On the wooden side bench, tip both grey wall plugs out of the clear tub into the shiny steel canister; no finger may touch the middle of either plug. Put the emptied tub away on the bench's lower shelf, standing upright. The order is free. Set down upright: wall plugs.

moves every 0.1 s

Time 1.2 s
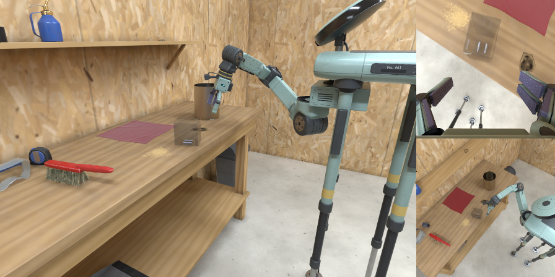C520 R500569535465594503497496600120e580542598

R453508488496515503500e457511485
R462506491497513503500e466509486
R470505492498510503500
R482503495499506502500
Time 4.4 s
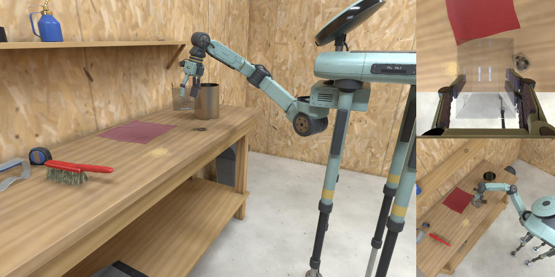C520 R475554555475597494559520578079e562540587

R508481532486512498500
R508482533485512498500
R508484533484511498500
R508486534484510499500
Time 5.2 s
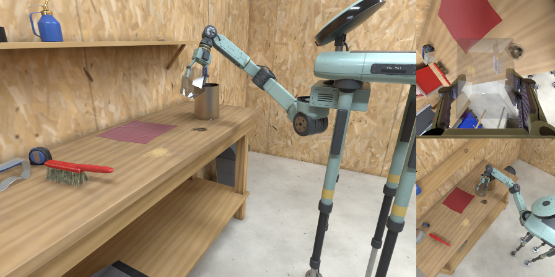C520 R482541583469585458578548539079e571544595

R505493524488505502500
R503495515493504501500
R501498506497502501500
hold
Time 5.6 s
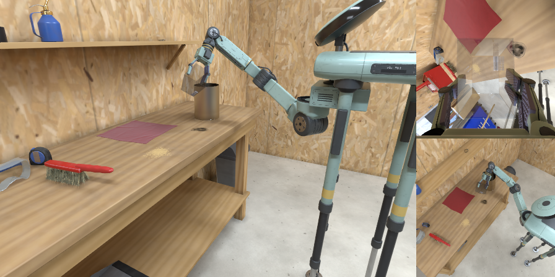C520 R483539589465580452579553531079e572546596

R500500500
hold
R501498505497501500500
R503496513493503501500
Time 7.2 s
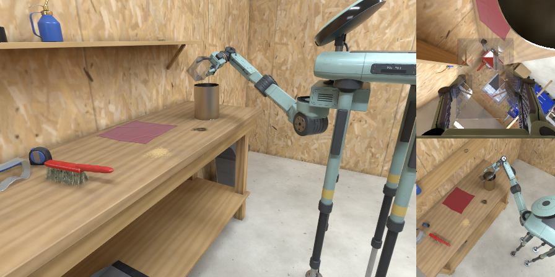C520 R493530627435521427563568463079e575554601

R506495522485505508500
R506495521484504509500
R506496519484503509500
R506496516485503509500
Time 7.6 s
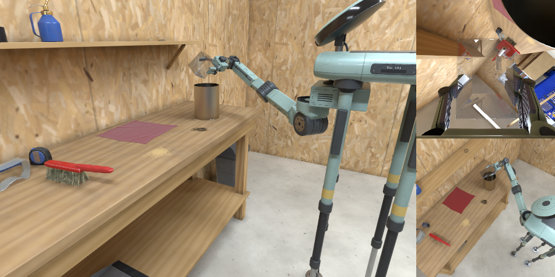C520 R496529636430496429552565445079e579563606

R506495513485502508500
R505496511485501508500
R503497507488501507500
R503498504491500506500
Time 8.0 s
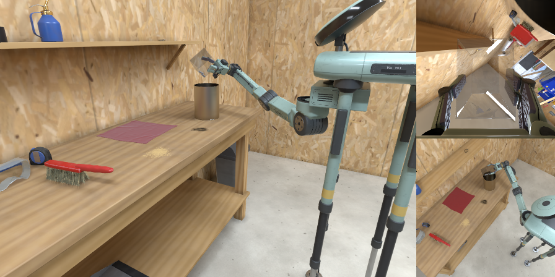C520 R497527640430475433544558431079e583576609

R502498503495500504500
hold
R500500500
hold
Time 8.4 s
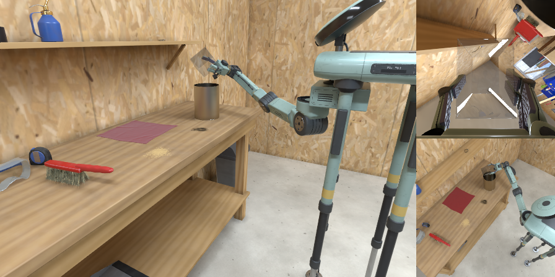C520 R498527640431471434543557430079e584578609

hold
hold
hold
hold
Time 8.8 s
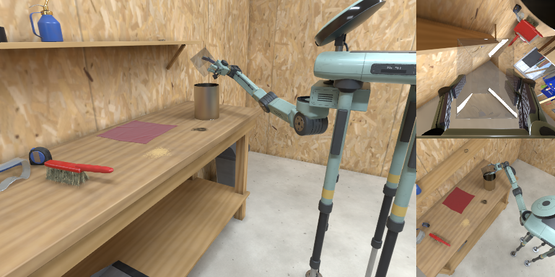C520 R498527641431471434543557430079e584579609

R510501495504500497500
R521502490508500495500
R531504487512499493500
R536507484514499492500
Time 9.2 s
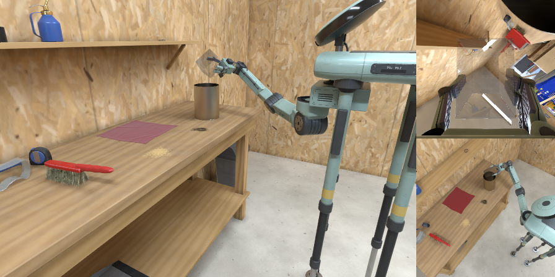C520 R507528636429486431548562438079e592580612

R538510483516499491500e533503505
R539513483516499490500
R538516483516498490500
R538519483517498490500
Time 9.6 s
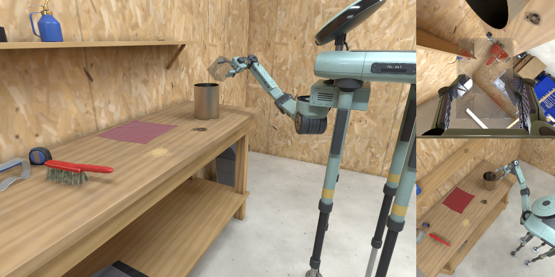C520 R524534629429512430557567453079e607582613

R537521484517498491500
R536522485517499491500
R537525485517499490500
R536526485516498490500
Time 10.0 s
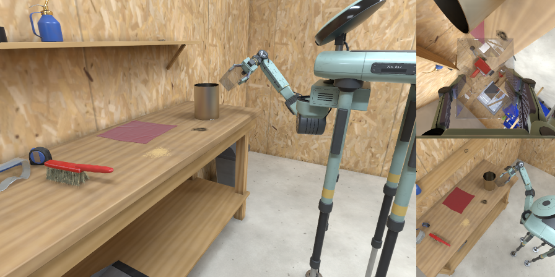C520 R540544622433538436567568471079e622583613

R535529485516498490500e539497493
R535531486517498491500e547490489
R535532487517498491500e552484484
R534533488517499490500e551484480
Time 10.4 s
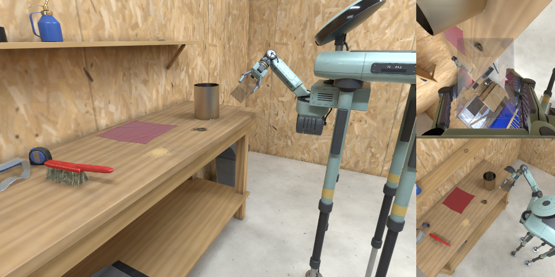C520 R554558616441561447577563489079e642580608

R531535489517499490500e545483479
R529536491517498491500e538493480
R526535493516498491500e532495481
R523536495516498491500e531491479
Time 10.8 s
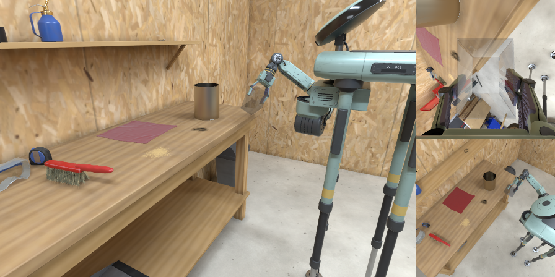C520 R566574612452580464585553505079e659577599

R520536497516498491500e526493481
R519537498517498491500
R516538500517498492500
R513537501516498492500
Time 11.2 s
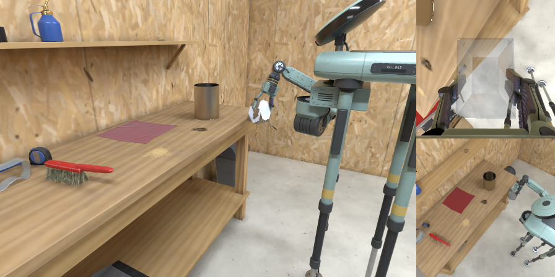C520 R573588611462591482589541518079e669577591

R511539502516497492500
R509540503517497492500
R507542504517497493500
R505545504517496493500
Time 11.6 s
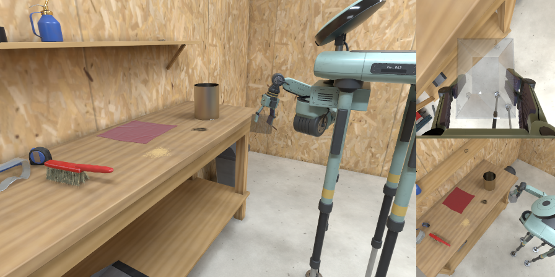C520 R578609613475597507592522532079e674581586

R502547505516495494500
R500550505515495495500
R496552505513494496500
R493551504510493497500
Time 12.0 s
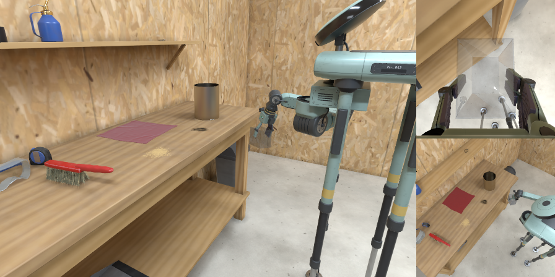C520 R577631615481595525590507543079e676588584

R491552504508493498500
R488552504506492499500
R486550504504492499500
R484551504503492499500
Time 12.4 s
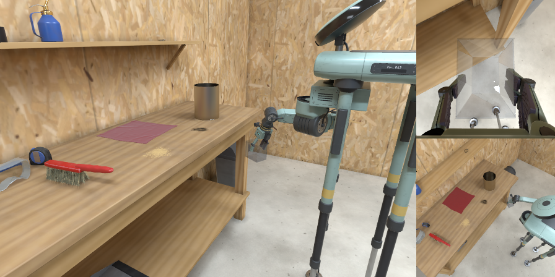C520 R572654617479593531584501554079e674598585

R481551504502492500500
R479550505501492500500
R479547506500492500500
R479545507500492500500
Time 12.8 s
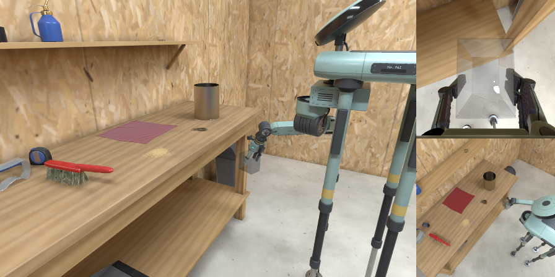C520 R563675619476593529577500564079e667608588

R480540506500493501500
R484530505500495501500
R491516503
R497506502
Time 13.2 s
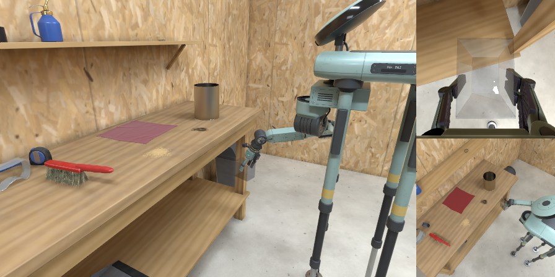C520 R557685620474592528572500569079e662614590

hold
hold
R494510502500498500500
R486520505500496500500
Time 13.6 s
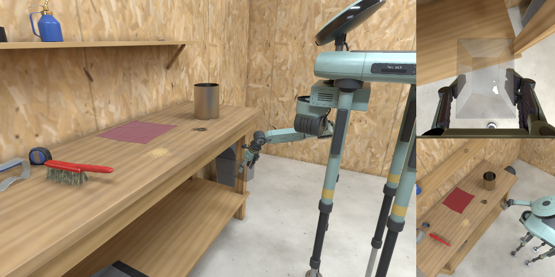C520 R555689621473592527571500570079e660615591

R480529506500495499500
R477534506500495500500
R473539507500494500500
R471539507500493500500
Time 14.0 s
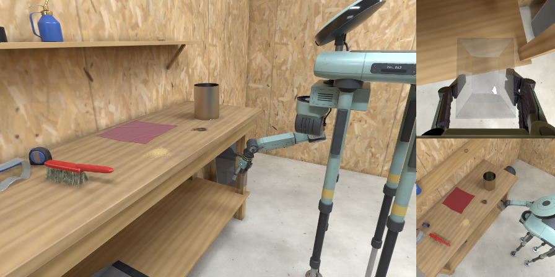C520 R544704624472593524565500576079e649621594

R469539506501494501500
R468539505501494501500
R467539504501494500500
R467539503500495500500
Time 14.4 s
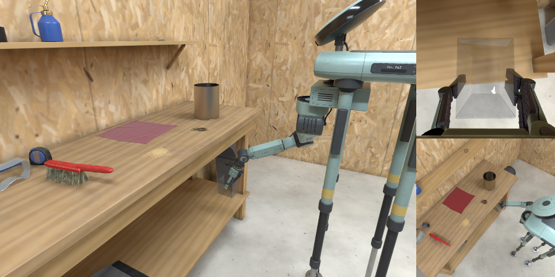C520 R530721626470593521557500582079e633629597

R468539502500496501500
R469540501501496501500
R473541500501496501500
R478539499501497501500
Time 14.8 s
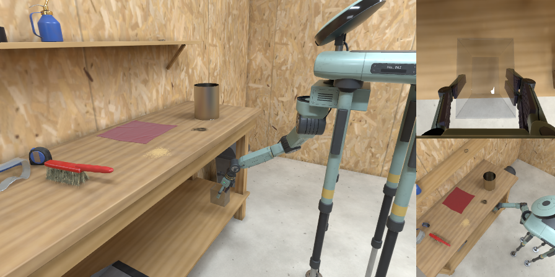C520 R518739627468593519552500585079e615637595

R484536499
R490532500500499500500
R495523501
R498516500
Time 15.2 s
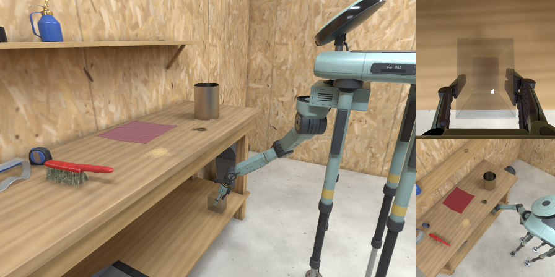C520 R514751627467593519551500586079e604642591

R500509500
R500503500
hold
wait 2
R500502500
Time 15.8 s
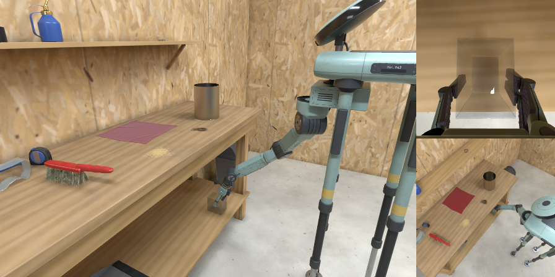C520 R514753627467593519551500586079e602643590

R500503500
R500504500
R500504501
R500505500
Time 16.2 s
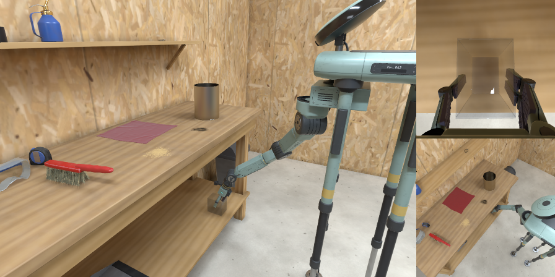C520 R514755627467593519551500586079e601643589

R500505500
R500500500
hold
hold
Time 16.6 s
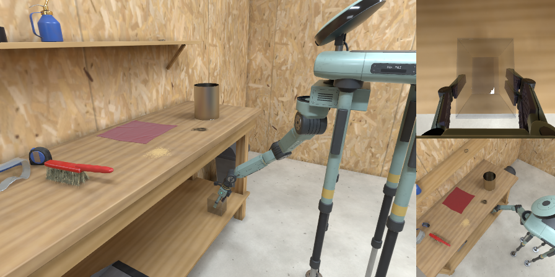C520 R514755627467593519551500586079e601643589

hold
hold
hold
R500500500500500500524
hold
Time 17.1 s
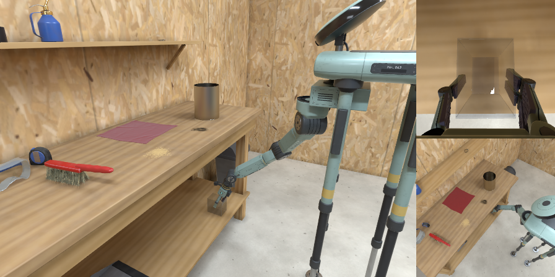C520 R514755627467593519551500586081e601643589

hold
hold
hold
hold
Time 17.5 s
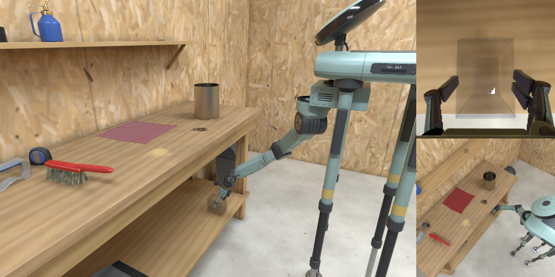C520 R514755627467593519551500586103e601643589

R500500500500500500517
R503494498
R506484497
R509473495
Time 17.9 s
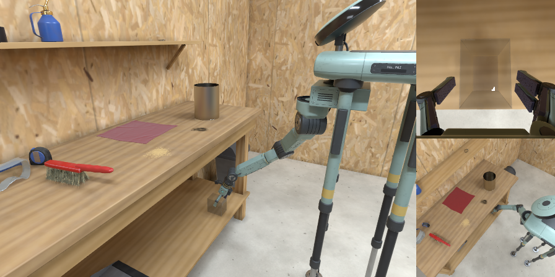C520 R515750626467592519551500586117e604643590

R513465493
R520465488
R529470483
R535480480
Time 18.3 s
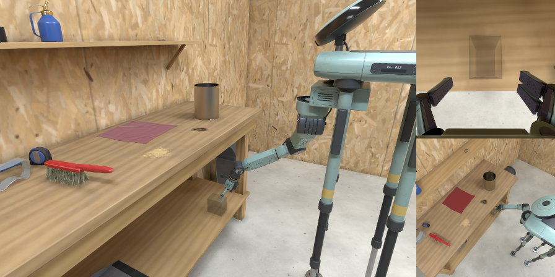C520 R526736620467592520551500586120e622638593

R538492478
R534500479
R528501483
R519501489
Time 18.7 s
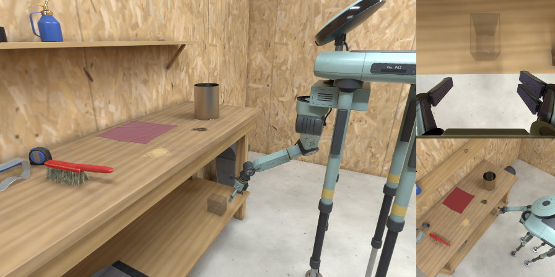C520 R539735612467592520551500586120e638638589

hold
R501501499
hold
hold
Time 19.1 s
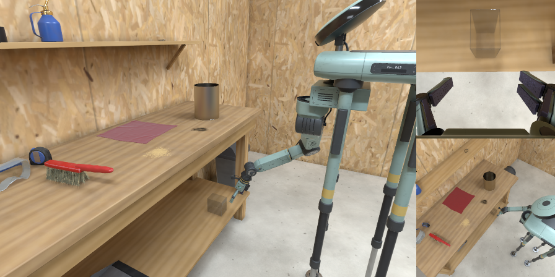C520 R540735611467593519551500586120e640637588

hold
hold
hold
hold
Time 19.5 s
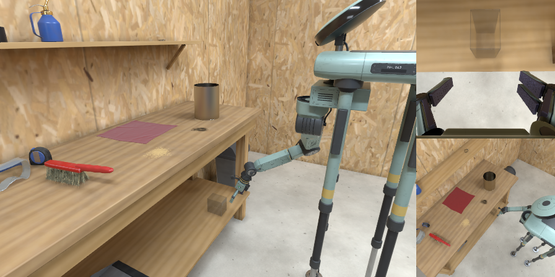C520 R540735611467593519551500586120e640637588

hold
hold
hold
hold
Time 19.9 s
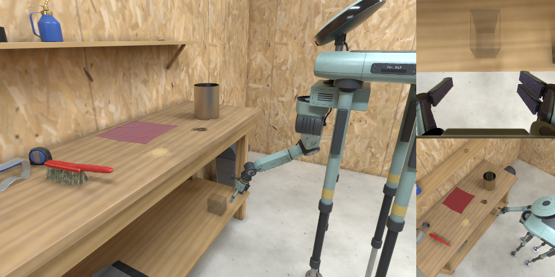C520 R540735611467593519551500586120e640637588

done
